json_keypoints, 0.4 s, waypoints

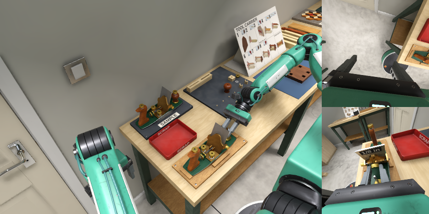R 425 5 77, -1 88 -48, 100 -4 -8, 23. L 463 528 260, 0 0 -100, 0 -100 0, 110. Base. Camera 90 627 894, 56 -46 -69, -69 -72 -9
{"right": {"points": [426.1, -100.9, 133.7, 403.9, 5.4, 78.2, 447.0, 3.9, 74.8]}, "left": {"points": [463.5, 527.8, 379.8, 463.3, 462.7, 259.9, 463.2, 592.7, 259.7]}, "base": [0.0, 0.0, 0.000]}

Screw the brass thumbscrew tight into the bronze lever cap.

{"right": {"points": [426.1, -96.1, 136.2, 415.5, 9.8, 79.8, 435.4, 9.1, 78.3]}, "left": {"points": [463.5, 527.5, 379.8, 463.4, 462.5, 259.9, 463.3, 592.5, 259.8]}, "base": [-0.1, -0.1, 0.000]}
